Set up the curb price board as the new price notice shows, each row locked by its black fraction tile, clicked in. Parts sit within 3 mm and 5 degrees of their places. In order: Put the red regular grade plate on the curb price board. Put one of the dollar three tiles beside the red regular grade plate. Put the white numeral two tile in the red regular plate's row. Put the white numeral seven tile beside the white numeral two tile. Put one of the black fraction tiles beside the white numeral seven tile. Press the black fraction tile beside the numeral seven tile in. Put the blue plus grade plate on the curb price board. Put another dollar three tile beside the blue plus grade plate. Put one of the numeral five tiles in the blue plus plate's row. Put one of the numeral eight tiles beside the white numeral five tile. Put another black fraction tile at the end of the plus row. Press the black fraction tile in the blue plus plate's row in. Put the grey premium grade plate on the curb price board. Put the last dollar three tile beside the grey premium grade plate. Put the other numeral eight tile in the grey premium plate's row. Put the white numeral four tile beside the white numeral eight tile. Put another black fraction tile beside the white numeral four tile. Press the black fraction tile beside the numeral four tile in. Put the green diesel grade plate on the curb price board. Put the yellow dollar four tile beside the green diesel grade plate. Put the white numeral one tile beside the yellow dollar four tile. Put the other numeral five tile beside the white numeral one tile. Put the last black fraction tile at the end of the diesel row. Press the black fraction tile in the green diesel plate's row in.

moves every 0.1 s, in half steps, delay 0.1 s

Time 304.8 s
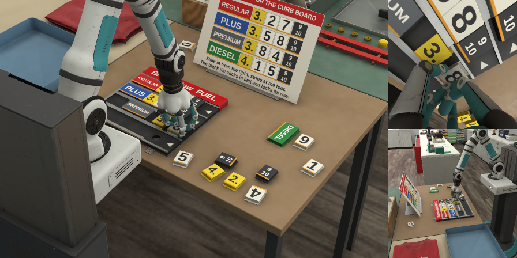C540 R481818636506600501582496443043t500473646i480507593m517526648r482525648l513504621e449667594

R464500526499500502500
R460500529t500503501m500496498r501497499
R468500522t500505501m500493496r502496498
R480500512t500507501m501492496r504494496
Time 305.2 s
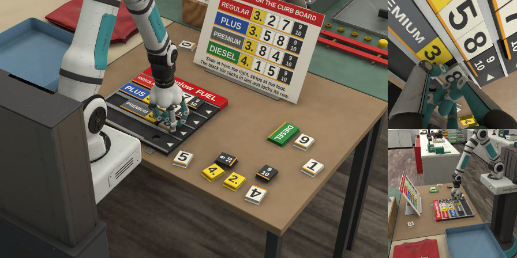C540 R473817642504600499582496443045t500473647i480507593m517527648r482526648l513504621e446667597

R490502506t500508499m501488495r505490495
Rt500509498m499484494r506486494
Rt500510495m498480493r506483493
hold
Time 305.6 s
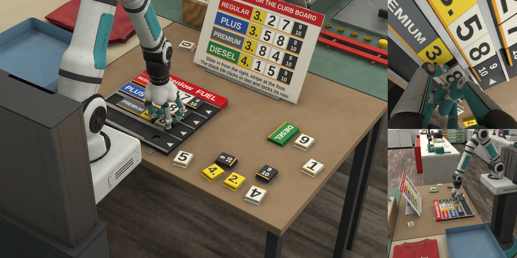C540 R471817643504600499582497443044t500474649i480507593m518527647r483526647l513504621e445667597

Rt500487500m501500500r497500500
Rt500485498m502502501r495503501
Rt500488496m502504500r493505501
Rt500486497r496503501
